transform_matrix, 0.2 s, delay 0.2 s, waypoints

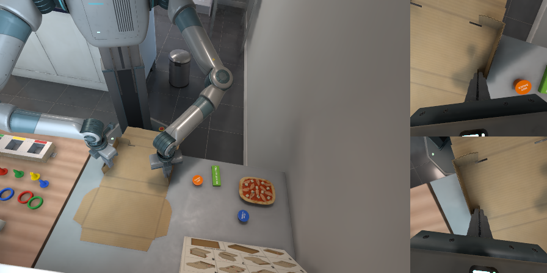R 499 -152 839, -1 1 -100, 79 61 0, 2. L 621 85 838, -1 0 -100, 5 100 0, 2. Base. Camera 1060 -5 1757, -52 29 -80, 34 93 12
right matrix: -0.613 0.790 -0.009 0.499 0.790 0.613 0.012 -0.152 0.015 0.000 -1.000 0.839; gripper: 0.002
left matrix: -0.999 0.046 -0.013 0.621 0.046 0.999 0.004 0.085 0.013 0.004 -1.000 0.838; gripper: 0.002
base: 0.000 0.000 0.000

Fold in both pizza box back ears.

right matrix: -0.019 0.999 0.046 0.523 0.996 0.015 0.093 -0.150 0.092 0.048 -0.995 0.838; gripper: 0.000
left matrix: -0.824 -0.565 -0.048 0.630 -0.559 0.824 -0.092 0.061 0.092 -0.049 -0.995 0.838; gripper: 0.000
base: 0.000 0.000 -0.001
